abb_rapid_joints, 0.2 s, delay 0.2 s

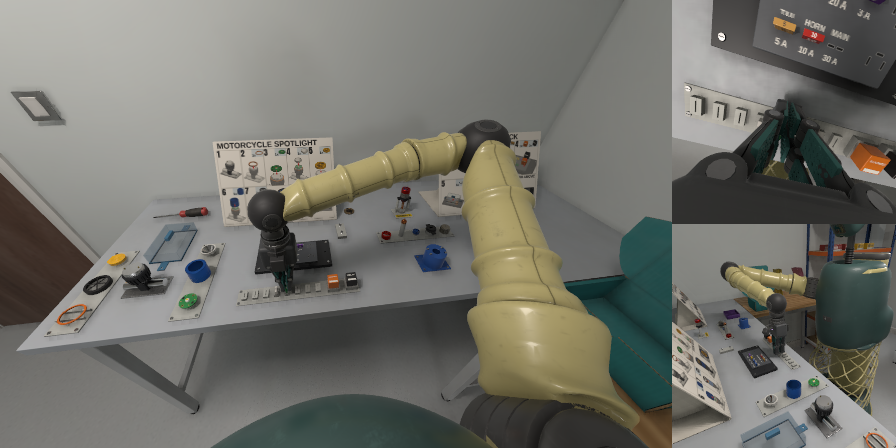R joints 108 36 76 129 100 79 -79, 531 -32 33, 0 -1 -100, -21 -98 1, 4. Torso joints 494. Base. Head -20 39. Camera 131 -30 534, 73 -27 -63, -34 -94 0
MoveAbsJ [108.0,36.5,76.4,128.5,99.9,79.4,-78.5], vmax, fine, tool0;
g_MoveTo 3.9;
Set_torso [494.0];
Set_base [0.0,0.0,0.0];
Set_head [-20.0,39.0];

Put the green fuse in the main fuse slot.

MoveAbsJ [110.3,37.3,77.9,127.6,103.2,80.9,-75.2], vmax, fine, tool0;
g_MoveTo 0.0;
Set_base [0.2,0.0,0.0];
